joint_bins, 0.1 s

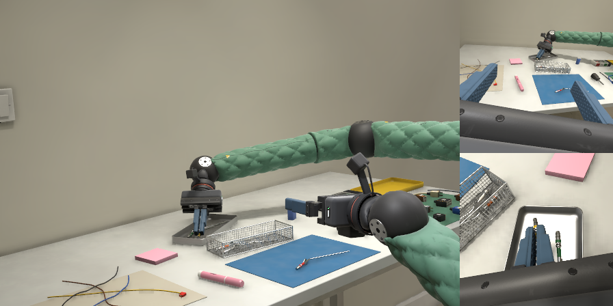R joints 85 55 -91 70 -41 69 -80, 927 -418 27, 10 77 -63, 99 -13 0, 4. L joints 37 51 -22 128 -87 39 -21, 686 153 233, 44 -90 -7, -90 -43 -11, 110. Torso joints 493. Camera 863 1308 534, -2 -99 -17, -100 3 -5

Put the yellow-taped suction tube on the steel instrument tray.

128 128 128 128 128 128 128 44 128 128 128 128 128 128 128 255 128
